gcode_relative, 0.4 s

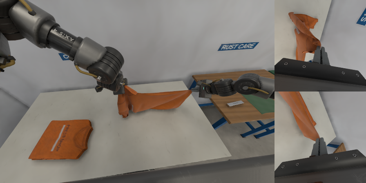R 555 -459 322, 64 12 -76, 76 -20 61, 2. L 540 38 440, 66 -11 -75, 75 5 66, 3. Base. Head -6 48. Camera 129 -9 828, 67 -7 -74, -10 -99 0

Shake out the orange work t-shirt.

T1 G91 G1 X-37.9 Y-8.0 Z-41.4 A-0.5 B2.7 C-0.1 S0.0
T2 G91 G1 X-43.3 Y-7.8 Z-44.8 A0.6 B3.1 C0.0 S3.2
